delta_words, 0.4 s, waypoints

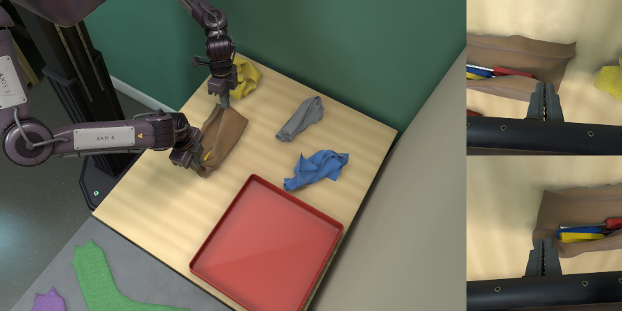R -86 1096 581, 25 97 1, 39 -10 92, 1. L -3 1084 789, 9 97 -23, 43 17 89, 2. Base. Camera 1957, 2 88 48, 100 -2 0

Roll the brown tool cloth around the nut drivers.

R right 0 close 1 L close 2 B500500500
